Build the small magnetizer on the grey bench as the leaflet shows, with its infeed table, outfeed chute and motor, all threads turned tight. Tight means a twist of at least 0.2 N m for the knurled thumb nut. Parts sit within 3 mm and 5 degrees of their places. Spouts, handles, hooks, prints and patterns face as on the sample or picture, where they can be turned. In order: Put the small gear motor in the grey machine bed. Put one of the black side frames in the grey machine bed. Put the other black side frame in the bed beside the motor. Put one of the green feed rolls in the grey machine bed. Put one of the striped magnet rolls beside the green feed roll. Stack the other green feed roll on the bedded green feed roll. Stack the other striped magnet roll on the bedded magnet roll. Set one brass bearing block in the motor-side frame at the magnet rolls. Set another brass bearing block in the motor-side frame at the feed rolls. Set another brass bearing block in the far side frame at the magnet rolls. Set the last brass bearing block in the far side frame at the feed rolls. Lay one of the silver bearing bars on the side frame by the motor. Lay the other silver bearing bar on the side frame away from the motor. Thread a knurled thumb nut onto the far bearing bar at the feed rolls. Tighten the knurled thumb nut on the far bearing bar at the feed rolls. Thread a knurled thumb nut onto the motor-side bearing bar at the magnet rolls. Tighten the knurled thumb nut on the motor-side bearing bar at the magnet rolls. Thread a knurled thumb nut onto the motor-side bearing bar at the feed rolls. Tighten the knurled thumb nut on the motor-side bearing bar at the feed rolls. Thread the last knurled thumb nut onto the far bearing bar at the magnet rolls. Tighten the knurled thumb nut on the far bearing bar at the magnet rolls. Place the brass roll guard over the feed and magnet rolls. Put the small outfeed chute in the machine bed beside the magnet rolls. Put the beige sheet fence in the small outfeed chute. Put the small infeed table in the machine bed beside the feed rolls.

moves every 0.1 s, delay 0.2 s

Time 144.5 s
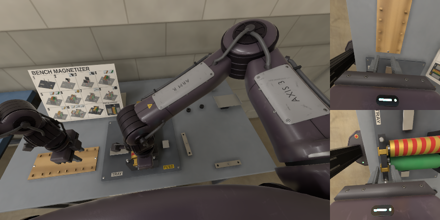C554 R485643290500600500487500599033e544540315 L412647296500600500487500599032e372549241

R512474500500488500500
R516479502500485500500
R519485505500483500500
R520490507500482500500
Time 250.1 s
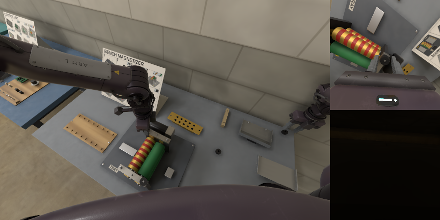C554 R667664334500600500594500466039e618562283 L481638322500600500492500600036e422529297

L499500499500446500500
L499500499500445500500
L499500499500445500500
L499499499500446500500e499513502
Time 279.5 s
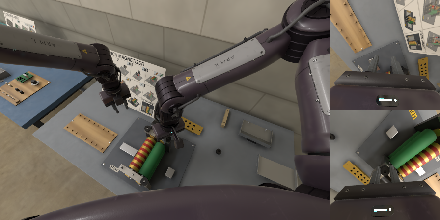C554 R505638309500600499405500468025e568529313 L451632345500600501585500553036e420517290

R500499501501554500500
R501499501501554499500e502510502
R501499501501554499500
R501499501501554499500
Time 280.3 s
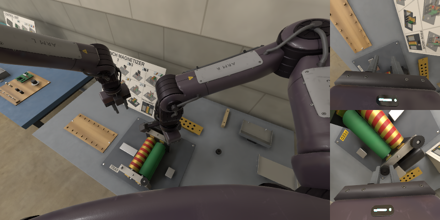C554 R505638309500600500463500593025e572540315 L451632345500600501585500553036e420517290

R501499500500554500500e500502500
R501499500500553500500e499497500
R501499500500553500500e499500500
R501499500500541500500
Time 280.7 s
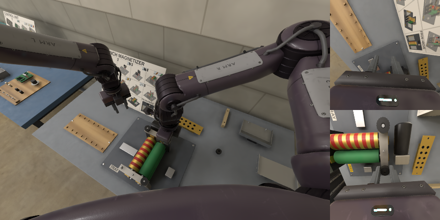C554 R505638310500600500552500586025e572540315 L451632345500600500585500553036e420517290

R501499500500520500500
hold
hold
R501499500500500500511
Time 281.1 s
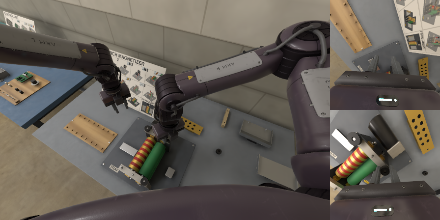C554 R505638310500600500589500545025e572541315 L451632345500600501585500553036e420516290

hold
hold
hold
hold
hold
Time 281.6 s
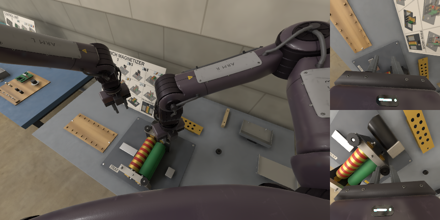C554 R505638310500600500590499543034e572541315 L451632345500600501585500553036e420517290

R500500497500496500500
R500500498500477500500
R500499498500457500500e496490499
R500499499500449500500
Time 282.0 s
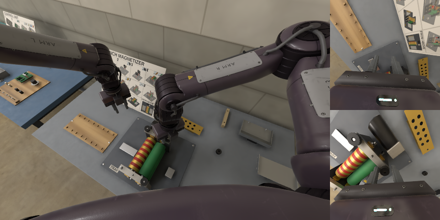C554 R505638310500600500587500549036e572540314 L451632345500600500585500553036e420516290

R501499499500447500500
R501499499500446500500e495488498
R501500499500447500500
R500500499500447500500
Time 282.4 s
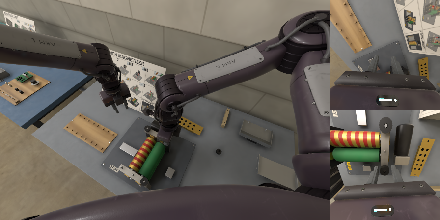C554 R505638310500600500528500596036e571536314 L451632345500600500585500553036e420516290

R500499499500447500500e493488498
R500499499500447500500
R500499499500446500500
R501499499500446500500e492487496
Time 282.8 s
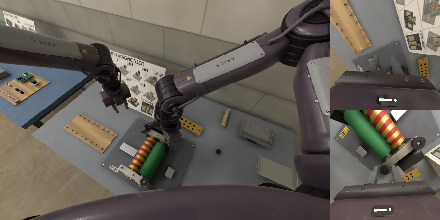C554 R505638310500600500449500586036e568531313 L451632345500600500585500553036e420517290

R501499499501447500500
R500499498500447500500
R500500498500447500500
R501500500500447500500e490487495
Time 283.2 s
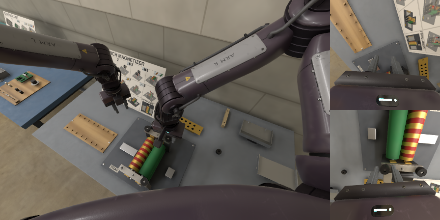C554 R505638310500600501403500522036e565525311 L451632345500600500585500553036e420517290

R500499499500446500500
R500499499500447500500
R500499499500447500500e489488494
R501499499500447500500
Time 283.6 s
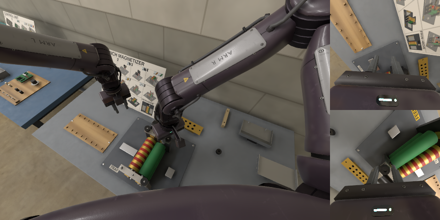C554 R505638310500600500417500444036e562519309 L451632345500600500585500553036e420517290

R501499499500447500500e497497499
R500500499500447500500e500501501
R500500499500447500500e500503502
R501499499500447500500e500501501
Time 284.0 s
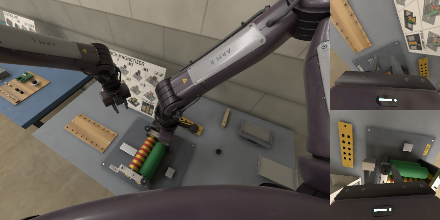C554 R505638310500600500483500401036e558515308 L451632345500600501585500553036e420517290

R500499499500450500500e501503501
R500500499500469500500
R501499499500490500500
R501499499
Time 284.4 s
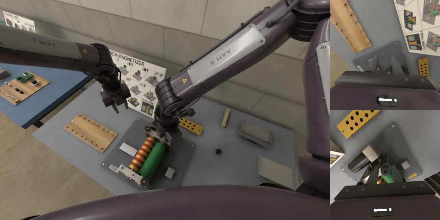C554 R505638310500600501555500416036e558515308 L451632345500600500585500553036e420516290

R501500499500500500464
R500500499
R500499499
hold
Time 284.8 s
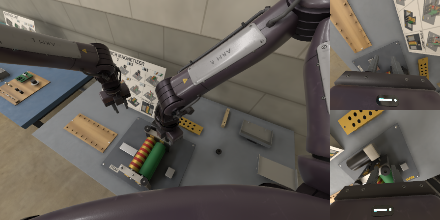C554 R505638310500600500558500418036e559515308 L451632345500600500585500553036e420516290

hold
hold
R500499500500504500500
R500499500501523500500
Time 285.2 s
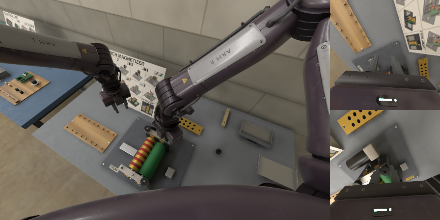C554 R505638310500600500558500418026e558516308 L451632345500600501585500553036e420516290

R500499500501543500500
R500499500501552501500
R500499500501553501500
R500499500501553500500
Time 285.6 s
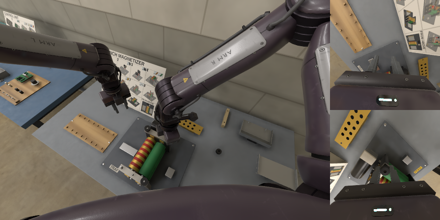C554 R505638310501600500518500402026e561518309 L451632345500600500585500553036e420516290

R500499500501554500500e507512505
R500499501501554500500
R500499501501554500500
R500499501501553500500 L500500499
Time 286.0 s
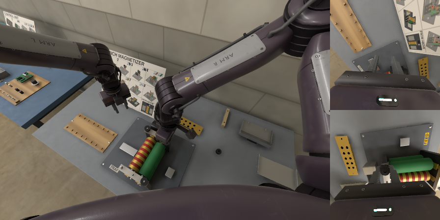C554 R505638309500600500450500414026e565524311 L451632345500600501585500553036e420517290

R500499501501553500500e505512503
R500499501501554500500
R500499501501554500500
R500499501501553500500e503511502
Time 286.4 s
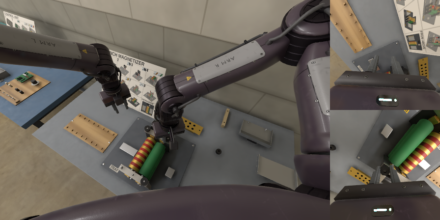C554 R505638309500600499403500477026e568530313 L451632345500600501585500553036e420517290

R501499501501553499500
R501500501501554499500
R501500501501554499500e502511502
R501500501501553499500
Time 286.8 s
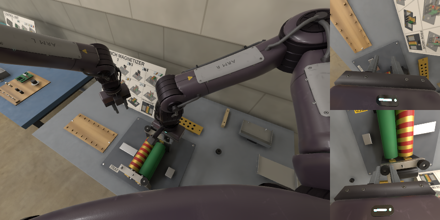C554 R505638309500600500422500563026e571536314 L451632345500600501585500553036e420517290

R501500501501553499500
R501500501500554500500e499499500
R501500501500554500500
R501500500501553500500e499500500
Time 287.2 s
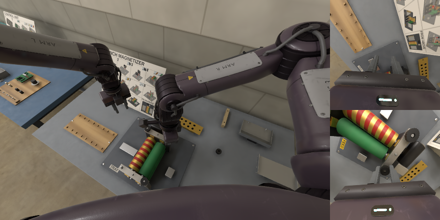C554 R505638310500600500492500600026e572541315 L451632345500600501585500553036e420517290

R501500500500553500500e499497500
R501500500500553500500e499499500
R501500500501550500500
R501500500500531500500
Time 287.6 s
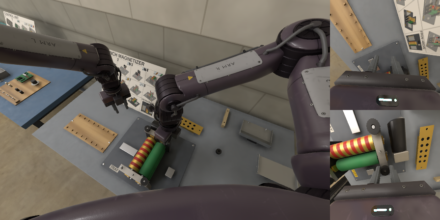C554 R505638310500600500559500581026e572540315 L451632345500600500585500553036e420517290

R501500500500510500500
hold
hold
R501499500500500500510
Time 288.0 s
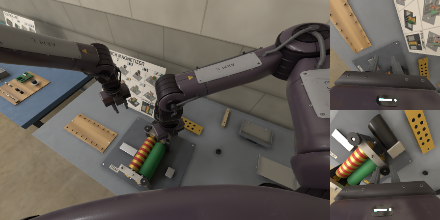C554 R505638310500600500590500544026e572541315 L451632345500600501585500553036e420517290

hold
hold
hold
hold
hold
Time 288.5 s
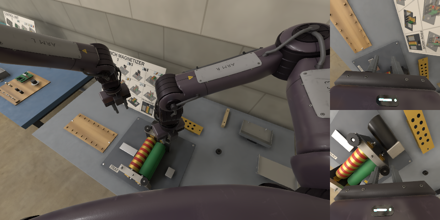C554 R505638310500600500590500544036e573541315 L451632345500600500585500553036e420517290

R500500498501487500500
R500500498500466500500
R500500499500452500500e495489499
R500499499500448500500
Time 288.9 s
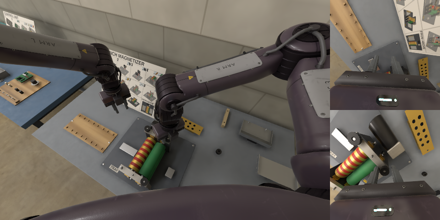C554 R505638310500600501586500551036e572541314 L451632345500600500585500553036e420517290

R501499498500447499500
R501500498500447499500e494489499
R500499499500447500500
R500499499500447500500e495488498
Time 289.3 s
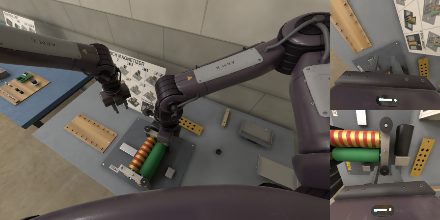C554 R505639310500600500527500596036e571537314 L451632345500600500585500553036e420517290

R500499499500446500500
R501499499500447500500e494488497
R501500499500447500500
R500499499500447500500e492486496
